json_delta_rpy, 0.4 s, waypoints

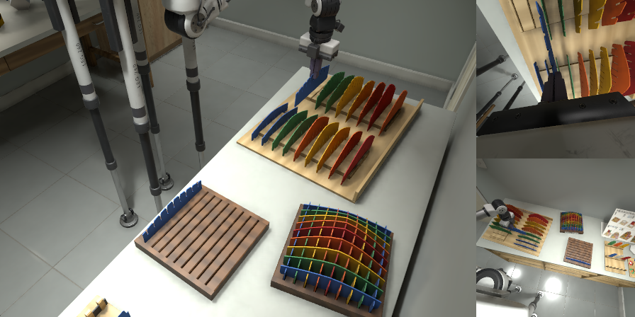R 635 135 1005, 0 1 -100, 99 -11 0, 1. Base. Camera 965 -888 1631, -37 62 -69, 85 52 1

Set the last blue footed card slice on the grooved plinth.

{"arm": {"position": {"x": 17.3, "y": -150.0, "z": -8.1}, "rotation": {"roll": -0.4, "pitch": 0.2, "yaw": 0.6}, "grip": 0.00}, "base": {"forward": 0.0, "left": -0.1, "turn_left": 0.0}}
